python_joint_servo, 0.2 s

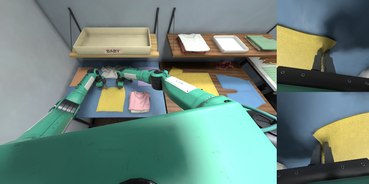R joints 60 -6 -97 33 91 -55 -44, 653 81 16, -5 27 -96, -98 16 10, 8. L joints 44 15 -40 42 52 -80 -89, 677 214 16, -13 -24 -96, 98 -19 -8, 7. Torso joints 793. Base. Camera 121 -11 807, 49 -9 -87, -18 -98 0
right.servo_j([1.039, -0.099, -1.688, 0.575, 1.589, -0.961, -0.769])
right.gripper.move(0.008)
left.servo_j([0.767, 0.254, -0.703, 0.740, 0.915, -1.403, -1.556])
left.gripper.move(0.007)
torso.move(0.793)
base.move(0.000, 0.000, 0.000)

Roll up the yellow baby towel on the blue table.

right.servo_j([1.034, -0.109, -1.685, 0.552, 1.591, -0.960, -0.781])
right.gripper.move(0.006)
left.servo_j([0.767, 0.251, -0.703, 0.735, 0.915, -1.400, -1.559])
left.gripper.move(0.006)
